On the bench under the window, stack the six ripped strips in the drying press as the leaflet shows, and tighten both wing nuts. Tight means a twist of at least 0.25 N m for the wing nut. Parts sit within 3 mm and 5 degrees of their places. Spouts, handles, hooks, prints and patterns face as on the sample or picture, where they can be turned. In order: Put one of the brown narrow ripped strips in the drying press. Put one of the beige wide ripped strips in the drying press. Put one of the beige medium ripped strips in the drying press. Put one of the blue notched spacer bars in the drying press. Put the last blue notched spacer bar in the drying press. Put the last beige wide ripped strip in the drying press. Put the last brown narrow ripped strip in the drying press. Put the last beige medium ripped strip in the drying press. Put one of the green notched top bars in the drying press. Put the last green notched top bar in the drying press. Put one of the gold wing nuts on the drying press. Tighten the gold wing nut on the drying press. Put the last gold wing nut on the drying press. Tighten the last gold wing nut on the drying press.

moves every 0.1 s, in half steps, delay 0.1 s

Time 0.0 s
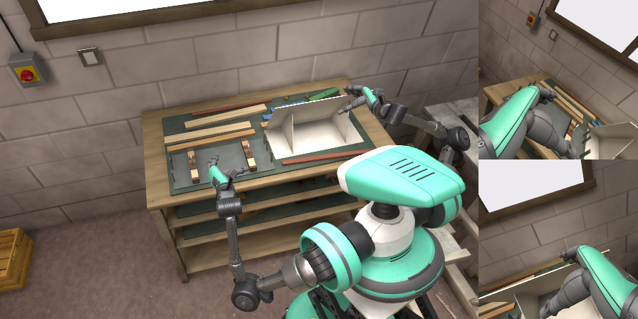C549 R586708499424553538533482592096t515488623i521606624m504606625r487607622l472604602e684735466 L479721436544537582588502452096t515512623i521394624m504394625r487393622l472396602e490781348

hold
R501494498 L501494498
R502484496e499488497 L501484498e502486496
R502470496502500501500e501476492 L502470496502500501500e506470492
R502458494e505460487 L502458496e510456487
R502452494e504454486 L502452494e509450489
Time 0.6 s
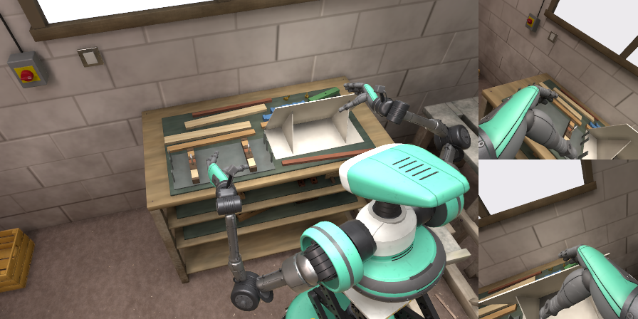C549 R586703498424552538533481592096t515488623i521606624m504606625r487607622l472604602e684733466 L479717436544536582588502452096t515512623i521394624m504394625r487393622l472396602e490778347

R503444499e500448489 L502444496e504440491
R500442500e498450490 L500442500e501440492
R500450500e500452489 L499450502e506446492
R500456500e504452486 L500456500e510450491
R500454500e504452486 L502454501e508450491
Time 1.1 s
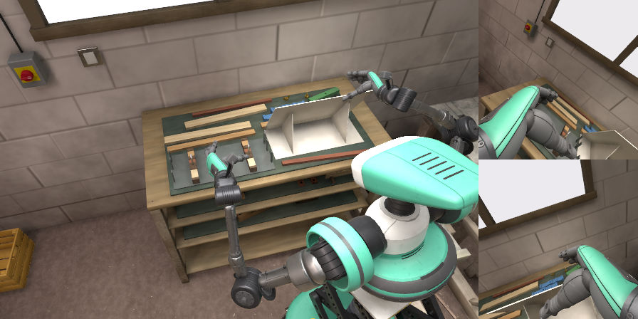C549 R587690498424552538533481592096t515488623i521606624m504606625r487607622l472604602e684720464 L479703435544536582587502452096t515512623i521394624m504394625r487393622l472396602e492764345

R500452500e503452488 L500454500e508448492
R500454500e502452490 L500454500e508450492
R499460502e505454489 L500458500e509454493
R500460500e505456489 L500458500e508454492
R500458500e502456490 L499458502e507452494
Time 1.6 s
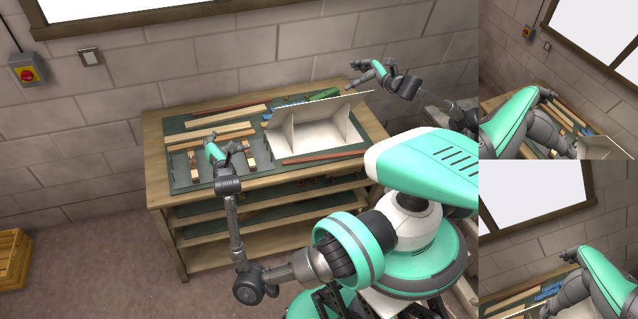C549 R587678498424552538533481592096t515488623i521606624m504606625r487607622l472604602e685708461 L479692435544536582587502452096t515512623i521394624m504394625r487393622l472396602e494751343

R500456500e501456492 L500458500e507452494
R499456502e501454492 L500456500e506452496
R499458502e501456492 L499456502e504452495
R499460502e501456492 L499458502e504454495
R499460502e500458494 L499462502e506456496
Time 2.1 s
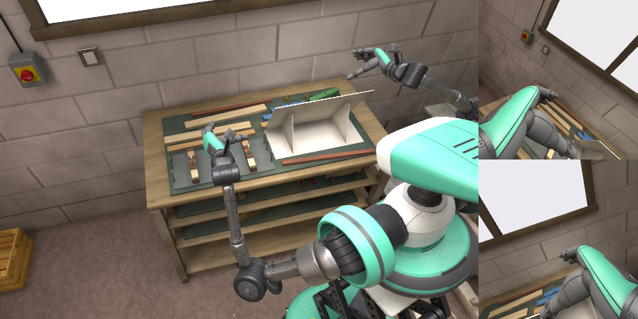C549 R586667498424552538533481592096t515488623i521606624m504606625r487607622l472604602e685697459 L479681436544536582588502452096t515512623i521394624m504394625r487393622l472396602e495739342

R499460502e500458494 L500462500e506456496
R499464502e500460494 L499466502e507458494
R500476500498500499500e506464492 L499476502498500499500e510464491
R500488500e504478495 L499488502e509478495
hold
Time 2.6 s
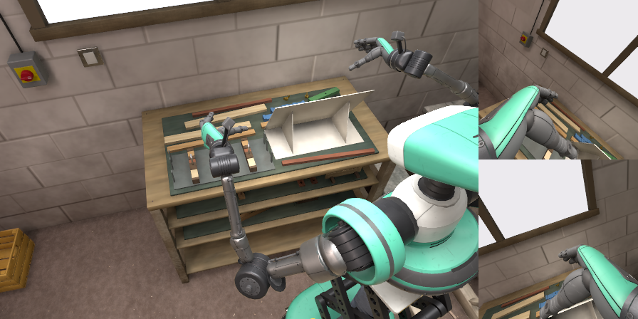C549 R586659499424553538533482593096t515488623i521606624m504606625r487607622l472604602e686687457 L479673436545537582587502451096t515512623i521394624m504394625r487393622l472396602e497728341

R499502502
hold
hold
hold
hold
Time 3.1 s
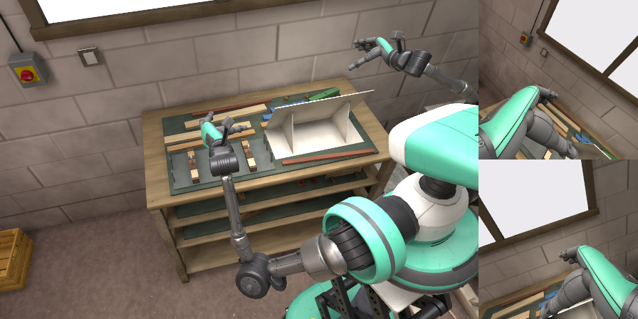C549 R586659499424553538533482593096t515488623i521606624m504606625r487607622l472604602e686686456 L479673436545537582587502452096t515512623i521394624m504394625r487393622l472396602e497727340

Rr500499500
Ri501500500m501500500r500480501l501492504
Ri502500500m502500500r501448487l503463506
Rr502437457l507439486
Ri502500500r502456447l507444457
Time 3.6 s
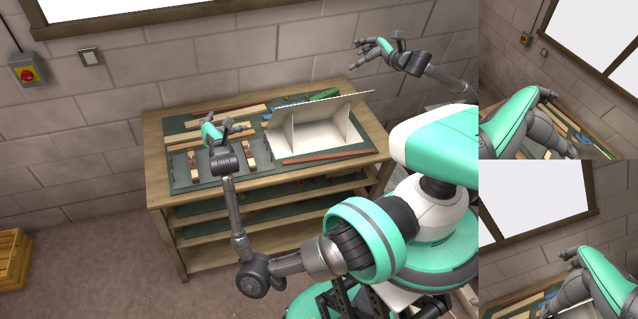C549 R586659499424553538533482593096t515488623i522605624m505606625r488570618l473582609e686686456 L479673436545537582587502452096t515512623i521394624m504394625r487393622l472396602e497727340

Rr502484459l505472452
Rr501498485l501496470
Rr500500498l500501493
Rr500500498l500500498
R498500499r500501497l500500498
R493502495497496503500r500500498l500500498
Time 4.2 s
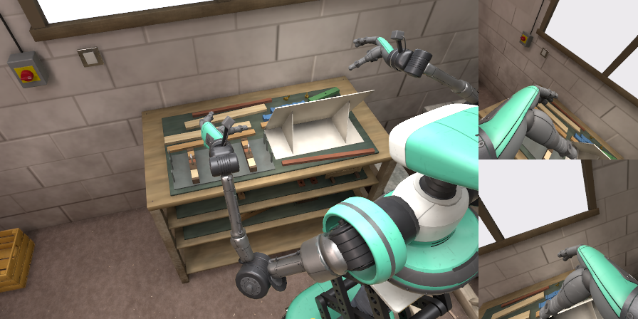C549 R586659499424553538533482593096t515488623i524605624m506606625r490540569l479539561e686686456 L479673436545537582587502452096t515512623i521394624m504394625r487393622l472396602e497727340

R487504490491492505500r500500498
R481508488488488508500
R473510482485486511500e497500501
R469512476479482515500e503498499
R463510469473480519500e504500500
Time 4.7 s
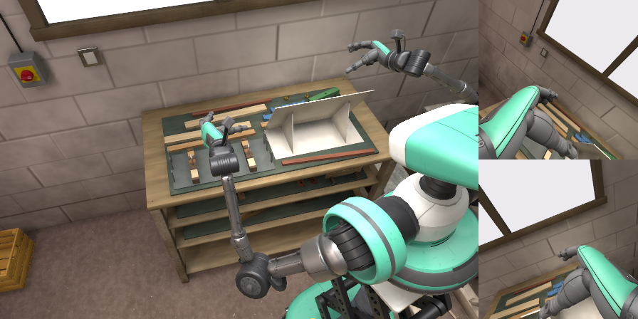C549 R581661495418551526526492596096t515488623i524605624m506606625r490540566l479539560e685686457 L479673436545537582587502452096t515512623i521394624m504394625r487393622l472396602e497727340

R459512463469476522500e498500499
R456508455463474526500e503502499
R455504448458472528500e500502500
R456496445452472532500e497504501
R458486441446472536500e500504500
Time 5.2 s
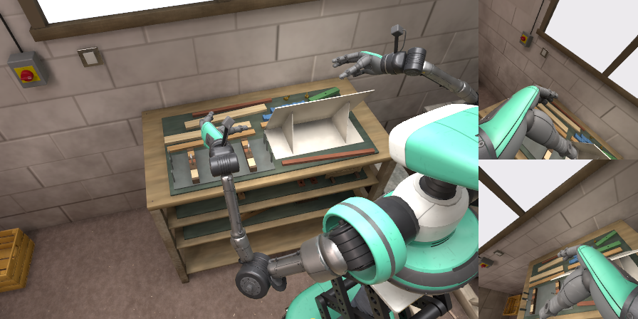C549 R570663483406535493502526596096t515488623i524605624m506606625r490540566l479539560e685686457 L479673436545537582587502452096t515512623i521394624m504394625r487393622l472396602e497727340

R461474438438472539500e500504500
R467462438432472543500e498504499
R473448445425474544500e500504500
R483438454420476546500e498506499
R490426467413478546500e497506501
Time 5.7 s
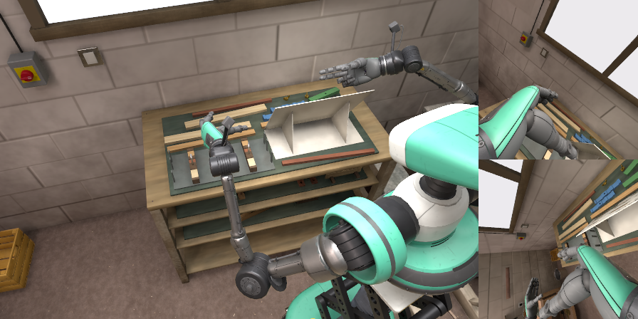C549 R561652467408486464465569564096t515488623i524605624m506606625r490540566l479539560e685687457 L479673436545537582587502452096t515512623i521394624m504394625r487393622l472396602e497727340

R498418484406480547500e497506501
R507414505402482548500e497506501
R514414528397484548500e496508500
R522418551394486546500e496508500
R528430573390490545500e496508500
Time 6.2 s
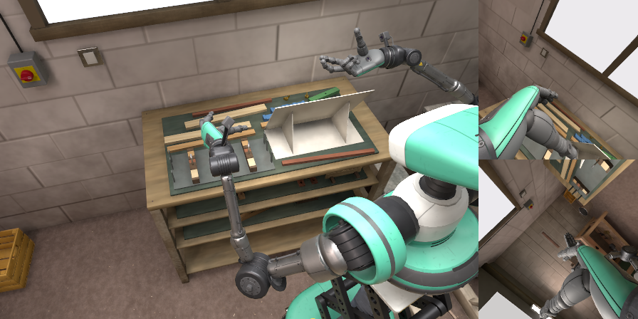C549 R563629469431429489429570492096t515488623i524605624m506606625r490540566l479539560e684689457 L479673436545537582587502452096t515512623i521394624m504394625r487393622l472396602e497727340

R531448591387492541500e500508500
R531468606383492540500e497508501
R531492617382494539500
R531518622382496537500
R528542618384498533500e498508499
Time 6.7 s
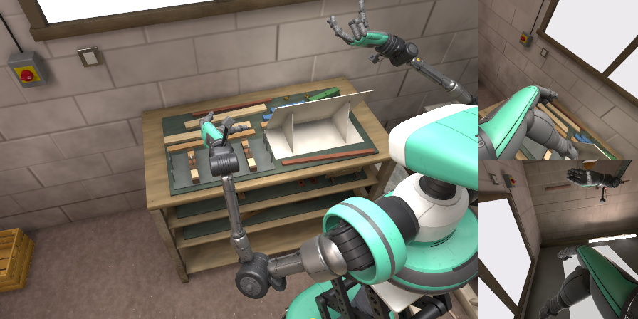C549 R572621497455435561417505444096t515488623i524605624m506606625r490540566l479539560e684690457 L479673436545537582587502452096t515512623i521394624m504394625r487393622l472396602e497727340

R525562610384498529500e498506499
R517584598385500525500
R513602582389500522500
R508612562392502519500e497508501
R508614543395502517500e497506501
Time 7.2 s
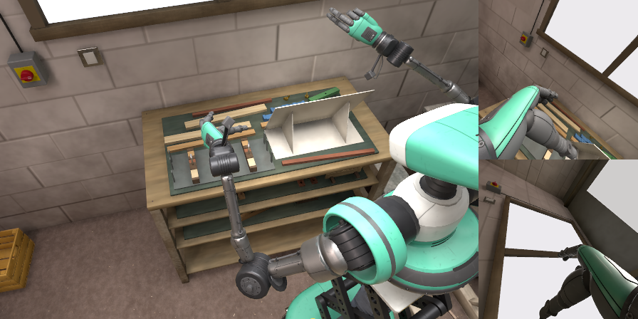C549 R577643523462507592425439474096t515488623i524605624m506606625r490540566l479539560e683692457 L479673436545537582587502452096t515512623i521394624m504394625r487393622l472396602e497727340

R502616520399500514500e496510500
R507610505405500510500
R523604501416504504500e506504496
R546592500426508495500e512508492
R554582495436506492500e513512490
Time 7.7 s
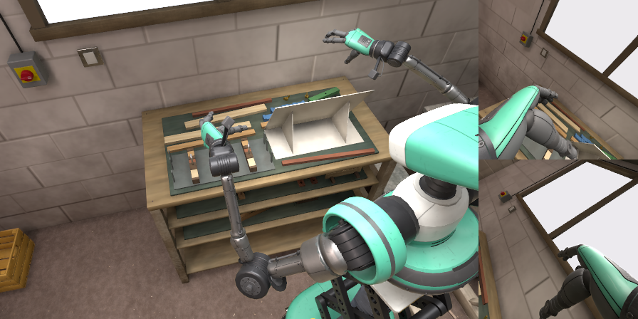C549 R580674526461570560431435531096t515488623i524605624m506606625r490540566l479539560e683693457 L479673436545537582587502452096t515512623i521394624m504394625r487393622l472396602e497727340

R552568485443502491500e515510489
R547560476449498492500e512506492
R538548471453496493500e512506492
R532538470459494494500e509506493
R528528470467494495500e507504494
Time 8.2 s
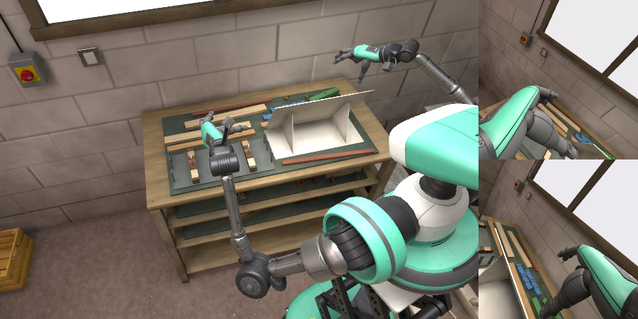C549 R592691520466592521427460556096t515488623i524605624m506606625r490540566l479539560e687696454 L479673436545537582587502452096t515512623i521394624m504394625r487393622l472396602e497727340

R522520473474494495500e507504494
R518514477479496498500e503502497
R513512484484496497500
R508506491490496498500
hold
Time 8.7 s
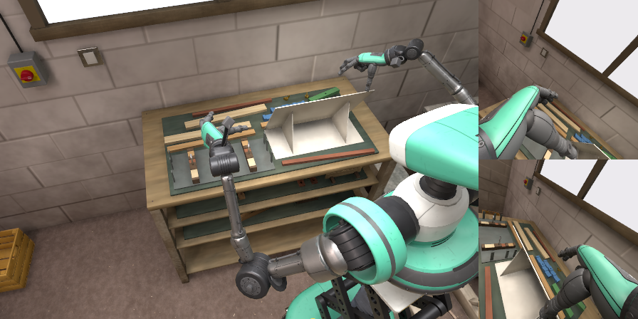C549 R597696513468595501424474559096t515488623i524605624m506606625r490540566l479539560e689697453 L479673436545537582587502452096t515512623i521394624m504394625r487393622l472396602e497727340

hold
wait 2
Li501500500r500513502l500503502
Li502500500m501500500r501546492l502524507
Lm502500500r502562468l506556494
Li502500500r502551450l507562465
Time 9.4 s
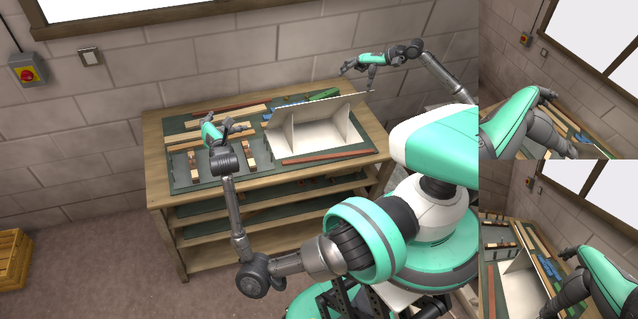C549 R597696513469595500423475559096t515488623i524605624m506606625r490540566l479539560e689697453 L479673436545537582587502452096t515512623i522395624m504394625r488410623l472402605e497727340

Lr501522455l504540454
Lr501505476l502511463
Lr501501493l501500487
Lr501500498l501500498
Lr500500498l500500498 B502500499
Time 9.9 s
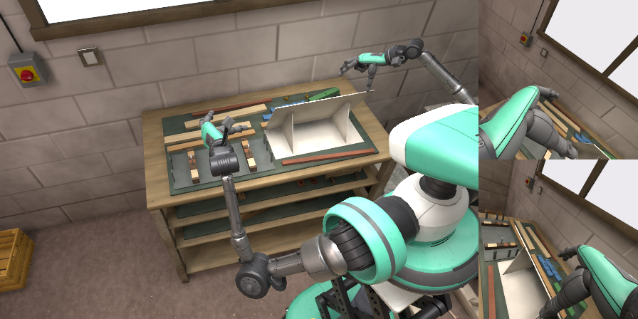C549 R597696513469595500423475559096t515488623i524605624m506606625r490540566l479539560e689697453 L479673436545537582587502452096t515512623i524395624m506394625r490460570l479462562e497727340

Lr500500498l500499497 B506500496
Lr500500498 B513500492
Lr500500498 B519501488
B525501484
B530501480
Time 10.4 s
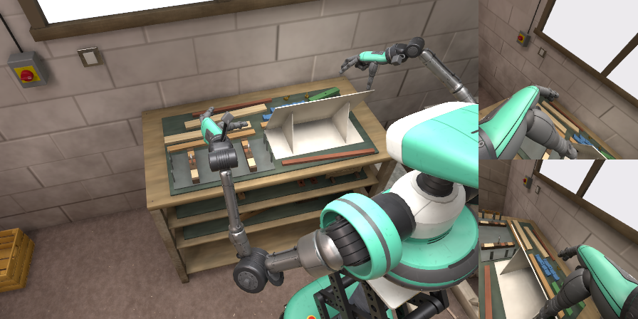C549 R599696516469595501425474561096t515488623i524605624m506606625r490540566l479539560e688697455 L478672442546536581587502450096t515512623i524395624m506394625r490460567l479461560e495727346

B535500477
B538500475
B541500474
B543501472
B545501471
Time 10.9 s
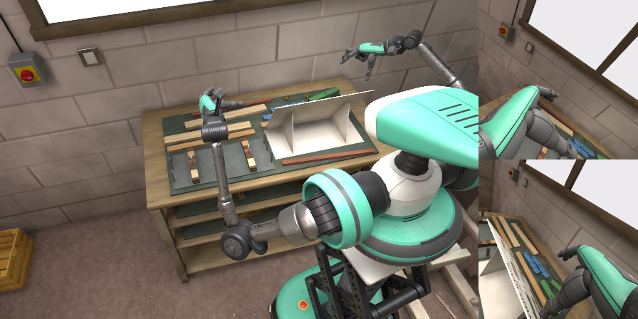C549 R602696532469595503430475566096t515488623i524605624m506606625r490540566l479539560e687697463 L476673468553537577582502443096t515512623i524395624m506394625r490460566l479461560e485727371

B545500470
B544500471
B542500472
B540501474
L501498496 B538500476
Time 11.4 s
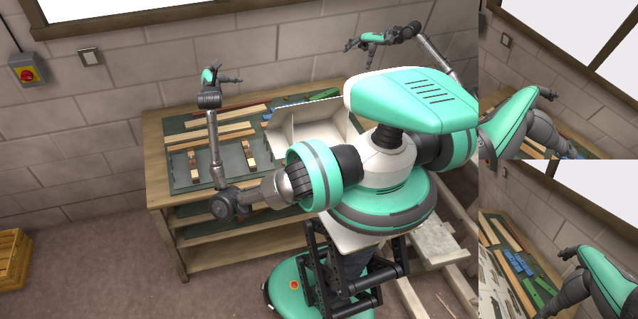C549 R609696552469595506437475573096t515488623i524605624m506606625r490540566l479539560e687697474 L477673500560537571576501435096t515512623i524395624m506394625r490460566l479461560e476727402

B534501479
B529501481
B523501485
R501496494 B517500488
B511500493
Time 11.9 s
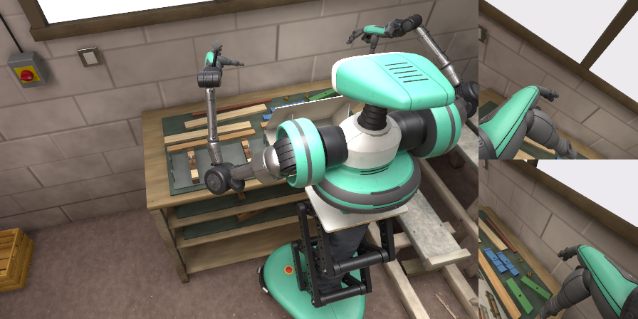C549 R615696565470595508442475578096t515488623i524605624m506606625r490540566l479539560e687697482 L480673524565537566571501430096t515512623i524395624m506394625r490460566l479461560e472727426

hold
hold
hold
hold
hold
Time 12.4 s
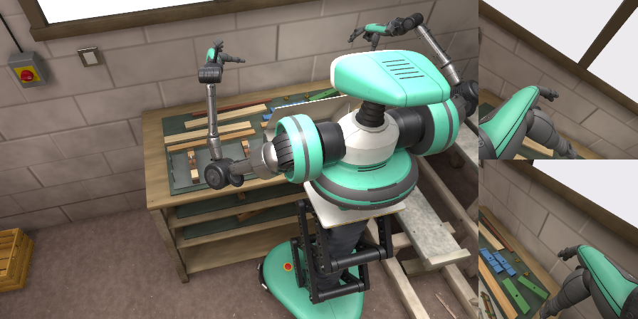C549 R616696567470595509443475578096t515488623i524605624m506606625r490540566l479539560e687697483 L481673527566537566570502429096t515512623i524395624m506394625r490460566l479461560e471727430

hold
hold
hold
hold
E507505
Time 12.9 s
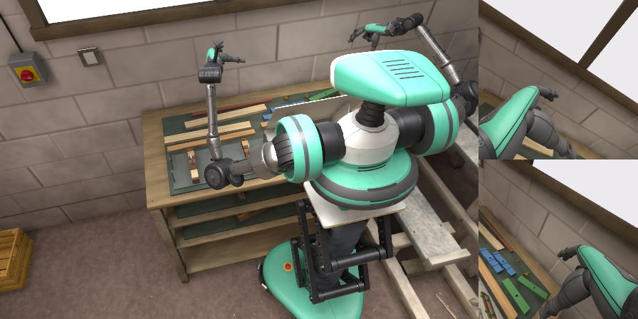C549 R616696567470595509443475578096t515488623i524605624m506606625r490540566l479539560e687697483 L481673527566537566570502429096t515512623i524395624m506394625r490460566l479461560e471727430

E530520
E562541
E591561
E604570
E594564
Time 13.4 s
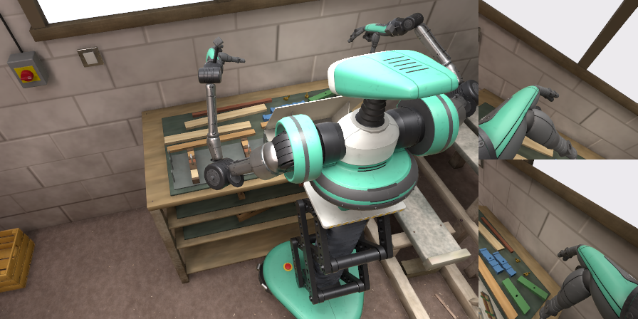C549 R616696567470595509443475578096t515488623i524605624m506606625r490540566l479539560e687697483 L481673527566537566570502429096t515512623i524395624m506394625r490460566l479461560e471727430

E565544
hold
hold
hold
hold
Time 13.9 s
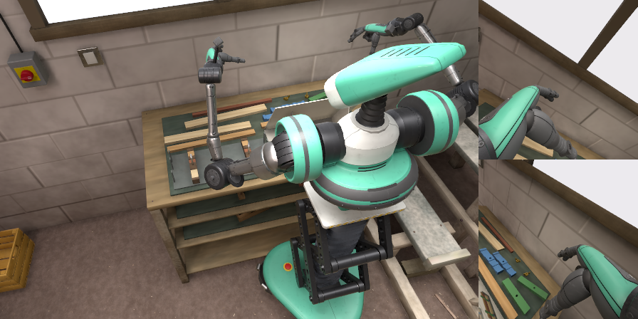C549 R616696567470595509443475578096t515488623i524605624m506606625r490540566l479539560e687697483 L481673527566537566570502429096t515512623i524395624m506394625r490460566l479461560e471727430

hold
hold
L499508504499502502500t500498501i500505501m500502500
L499520512498502506500t500493501i500511501m500508500
L499542522495504514500t500489501i500514501m500512500
L499560532491508518500t500488501i500512500m500512500
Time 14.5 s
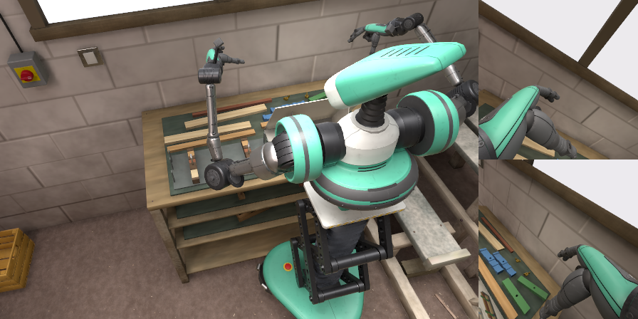C549 R616696567470595509443475578096t515488623i524605624m506606625r490540566l479539560e687697483 L480675528566539565569503428092t515508624i524403626m506399625r490460566l479461560e471727430

L496576542491510523500t500487500i500511500m500512500
L497584548489510524500t500488500i500511500m500512500
L497590550490510527500t500488500i500511500m500512500
L497590550489510529500t500488500i500511500m500512500
L497592548489512529500t500489500i500511500m500512500
